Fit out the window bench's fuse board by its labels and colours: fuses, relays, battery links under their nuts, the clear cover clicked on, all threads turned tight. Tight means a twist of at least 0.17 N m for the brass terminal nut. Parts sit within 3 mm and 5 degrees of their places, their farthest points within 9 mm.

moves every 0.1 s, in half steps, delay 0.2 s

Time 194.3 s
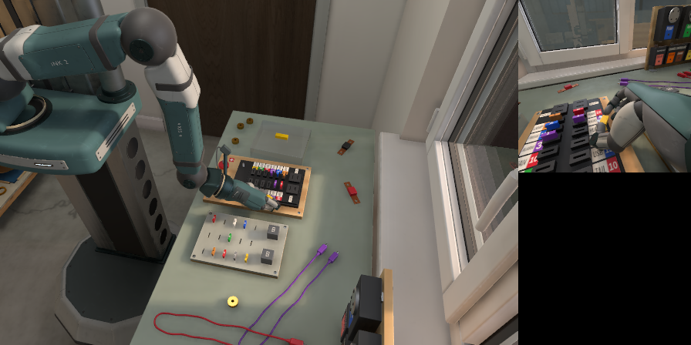C547 R509702414554569548569496427010t519528606i518564608m507543574e453581408

Rt499504500i500495500
Rt499500500i500499499
Rt499502498i501497497m500500498
Rt499503498m500500497
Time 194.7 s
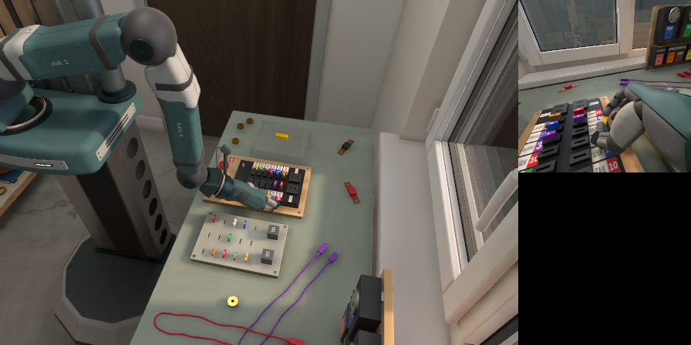C547 R509702414554569548569497427006t519530607i518559609m507543574e453581408

Rt499504498i501496498m500500497
Rm500500497
Rm500500497
Rm500500497
hold
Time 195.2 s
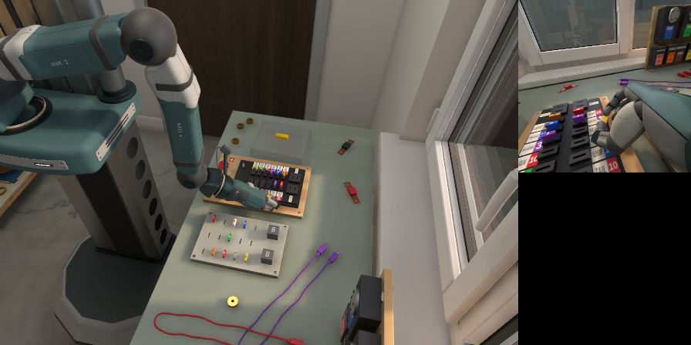C547 R509702414554569548569497427006t519531606i518560608m507543571e453581408

R500496500m500500497
R500490500
R500478500t499502499m500500497
R500466500t499501499i500496498m500501499
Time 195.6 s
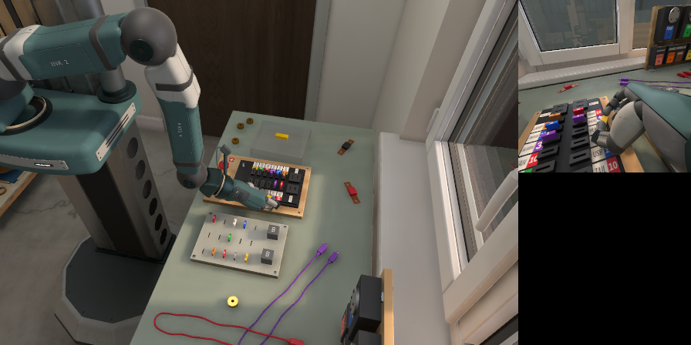C547 R509702414554569548569497427006t519531607i518561608m507544568e453581408

R500450500m500501501
R500444500m500500502
R500452500t500501499
R499468502
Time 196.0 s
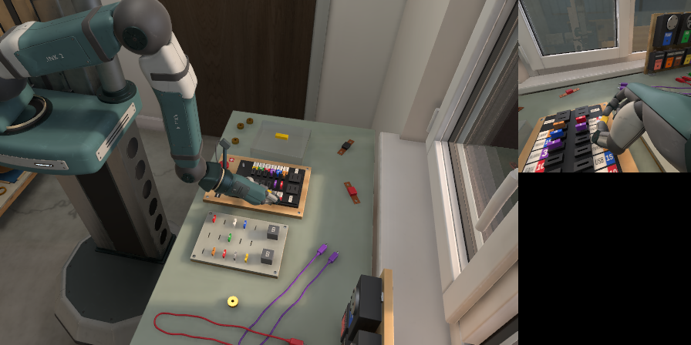C547 R509695414554569548569496427006t518531607i518560608m507544566e451574408

R499486502
R502496501
hold
hold
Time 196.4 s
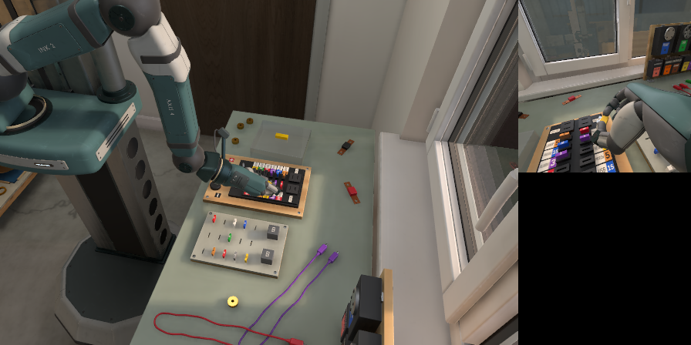C547 R509687414554569548569496427006t518531607i518560608m507544567e448567409

R498498499496498505500
R495496496491494511500
R494494493484490517500
R492494492480486520500
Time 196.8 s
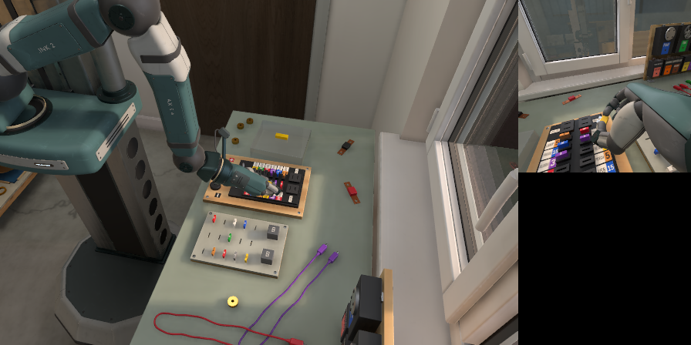C547 R509687414553570548569497428006t518531607i518560608m507544567e448566409

R493494490478482521500
R495494491476480520500
R495494491476478520500
R494494493477478518500
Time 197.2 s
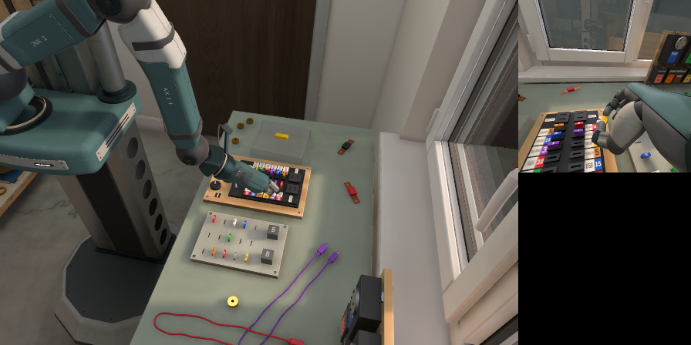C547 R507687412539582541576497435006t518531607i518560608m507544567e444560408

R496494494478476516500
R496494494477474514500
R496496494477474512500
R496496494478474510500
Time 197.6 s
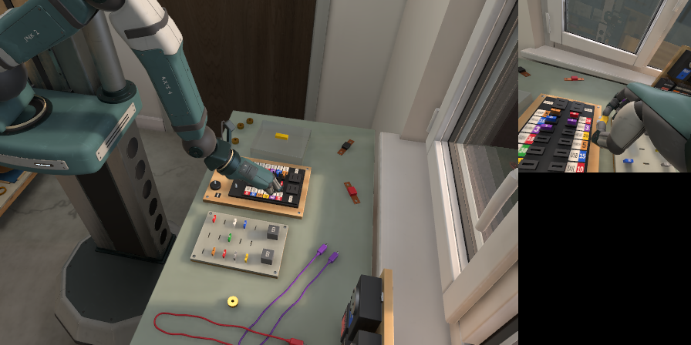C547 R506686410521593531586498449006t518531607i518560608m507544567e442555408

R497496497478472510500
R497496497479472508500
R497496497478472506500
R495496496478472506500
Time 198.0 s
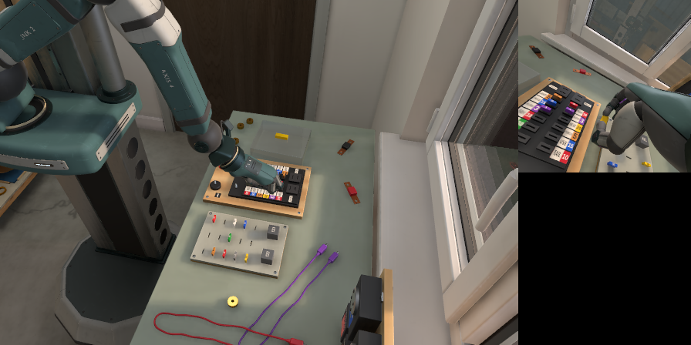C547 R504685408508598517595498468006t518531607i518560608m507544567e440553408

R495496498478470506500
R495496498479470504500
R495498498478472501500
R495498498478472499500
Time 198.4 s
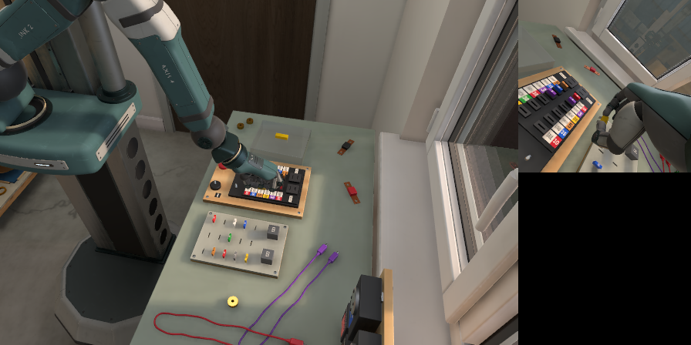C547 R503685407501600502599499489006t518531607i518560608m507544567e439551408

R495498498478472499500
R495498498477470498500
R495496498477470497500
R494496499478472495500
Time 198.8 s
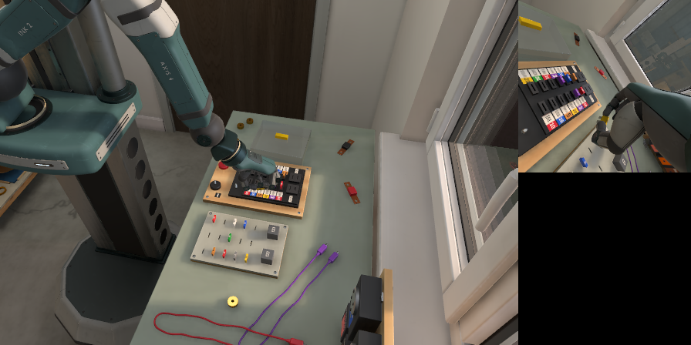C547 R502684406502599486599499511006t518531607i518560608m507544567e438551409

R492498499479474493500
R490500498477474492500
R491498496475474491500
R490498498475474491500
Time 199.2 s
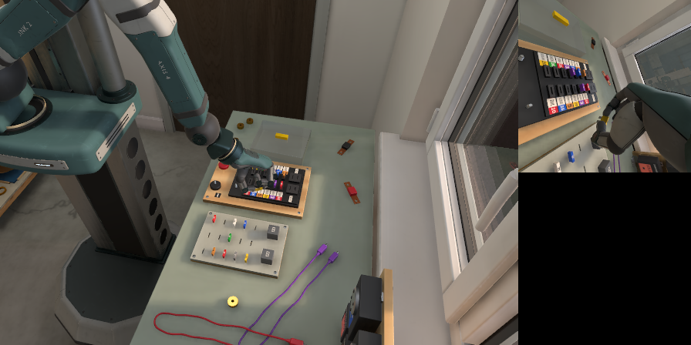C547 R501683405510595471595499532006t518531607i518560608m507544567e438550409

R488498497476476490500
R486500496475476487500
R489500495474478484500
R489500495475480482500
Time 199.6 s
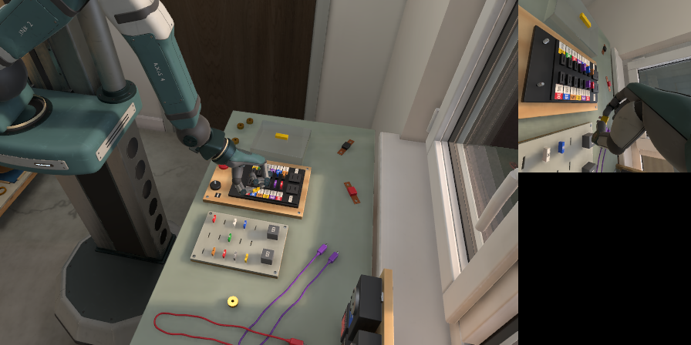C547 R500683403524587458587501550006t518531607i518560608m507544567e438550410

R486500496475482482500
R487500494478484481500
R489500495480488485500
R491500496485492489500
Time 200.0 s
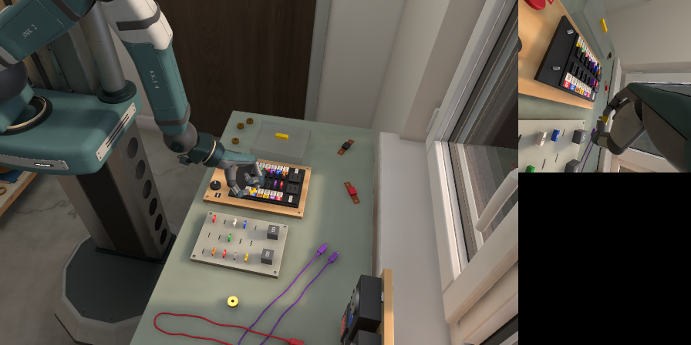C547 R498682402541574448578501563006t518531607i518560608m507544567e440553410

R495500498492496494500
hold
hold
hold
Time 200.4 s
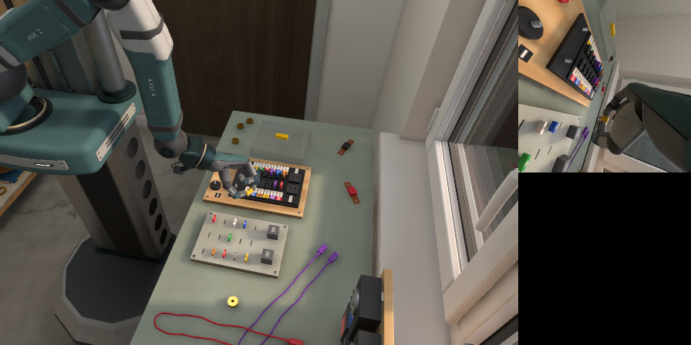C547 R496682401551565443573502568006t518531607i518560608m507544567e442556410

B502500500
B509500500
B520500500
R499500497501500498500 B531500499
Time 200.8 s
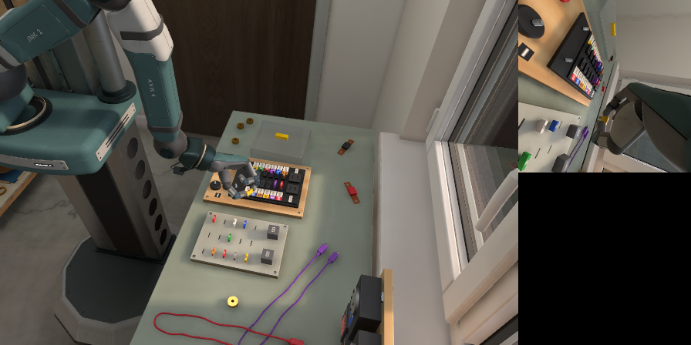C547 R496682401551564443573502568006t518531607i518560608m507544567e442556410

B540500499
B548500499
B555500499
B561500499
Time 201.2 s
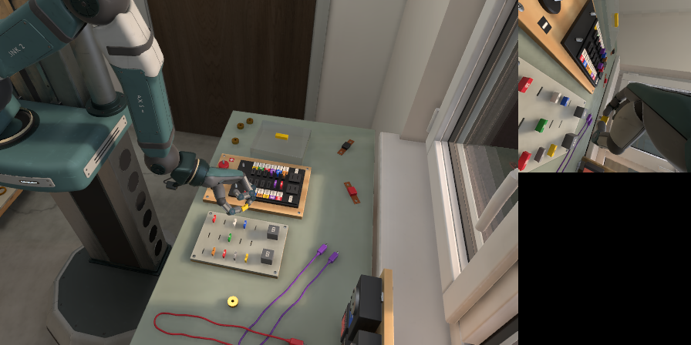C547 R493682386551564443574501568006t518531607i518560608m507544567e440557398

B565500499
B567500499
B568500498
B568500498
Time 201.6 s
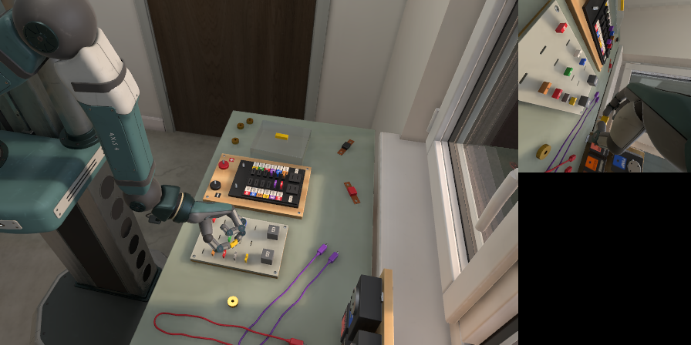C547 R487682360551564443574501568006t518531607i518560608m507544567e435557373

B566500498
B562500499
B555500499
B548500499
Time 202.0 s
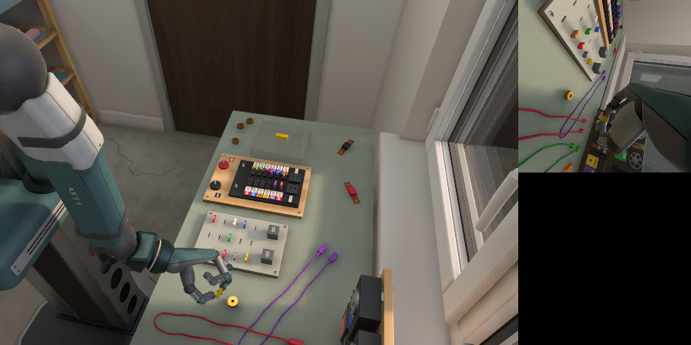C547 R481682331551564443574501567006t518531607i518560608m507544567e428557344

B541500499
B532500499
B521500499
B511500500
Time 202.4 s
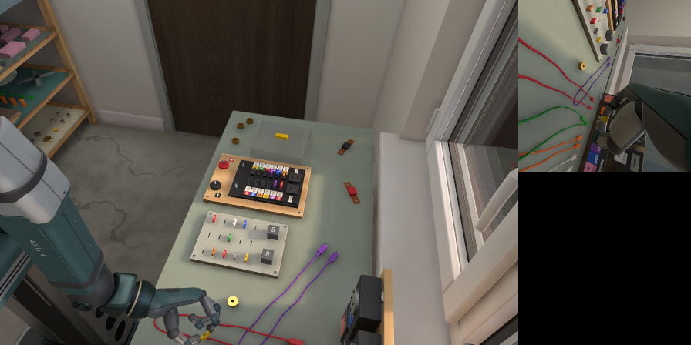C547 R477682312551564443574501567006t518531607i518560608m507544567e424557323

B503500504
B500500514
B499500527
B500500541
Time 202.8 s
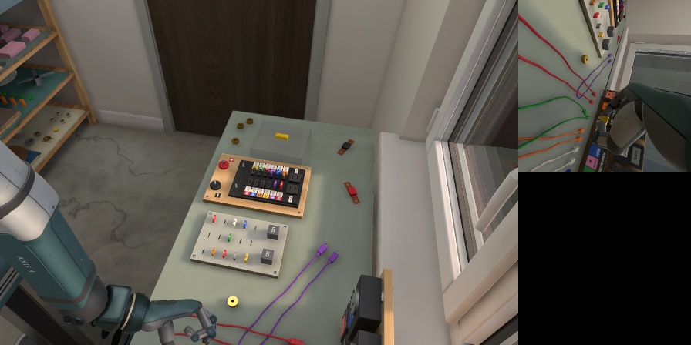C547 R476682308551564443574501567006t518531607i518560608m507544567e422557317

R499500502 B500500552
R501500503 B500500562
B500500569
R499498502 B500500574
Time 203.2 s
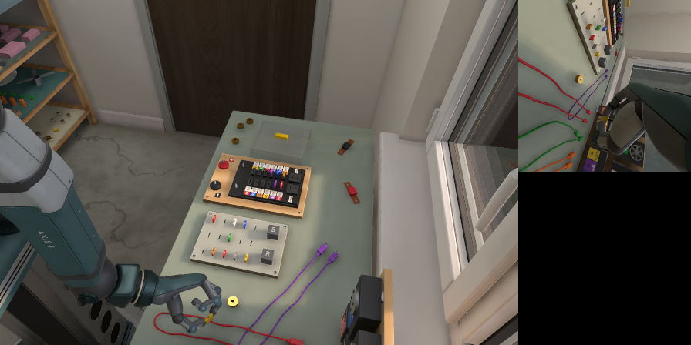C547 R479682325558564450564501577006t518531607i518560608m507544567e424557325

B500500576
B500500575
B500500572
B500500568
